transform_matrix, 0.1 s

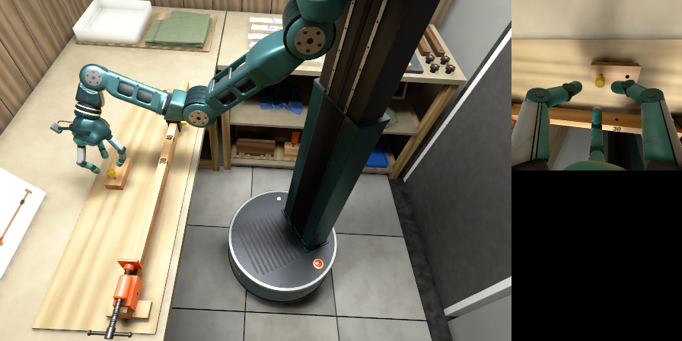R 583 -158 119, -1 14 -99, -84 -53 -7, 52, tips 0 -35 152, 30 17 152, -30 17 153. Base. Camera 470 527 843, -29 -53 -79, -90 43 5
matrix: 0.537 -0.844 -0.005 0.583 -0.835 -0.532 0.139 -0.158 -0.120 -0.070 -0.990 0.119; gripper: 0.052; thumb: 0.000 -0.035 0.152; index: 0.030 0.017 0.152; middle: -0.030 0.017 0.153
base: 0.000 0.000 0.000

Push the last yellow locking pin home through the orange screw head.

matrix: 0.538 -0.843 -0.004 0.583 -0.834 -0.533 0.140 -0.158 -0.120 -0.072 -0.990 0.118; gripper: 0.053; thumb: 0.000 -0.035 0.153; middle: -0.029 0.017 0.153
